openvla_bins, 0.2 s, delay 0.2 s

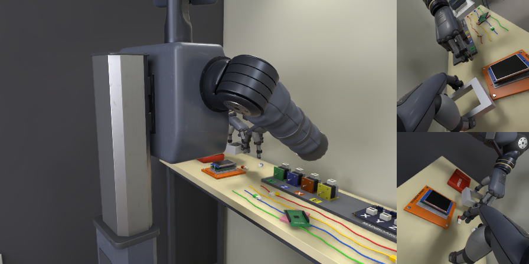R 223 84 1282, 0 98 20, -37 -18 91, 75, tips 15 2 125, 24 92 126, 7 91 125, -10 40 66, -22 39 60. L 180 64 1445, -1 98 19, -69 -14 71, 62, tips 15 -7 124, 24 -85 125, 7 -85 125, -10 -43 56, -22 -41 51. Base. Camera 440, 0 -98 -20

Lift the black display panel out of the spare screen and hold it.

96 132 140 128 118 127 199 128 128 128 128 128 128 128 128 128 128 128 128 128 128 128 130 146 135 128 126 126 127 128 128 128 128 128 128 128 128 128 128 128 128 128 128 128 128 128 128
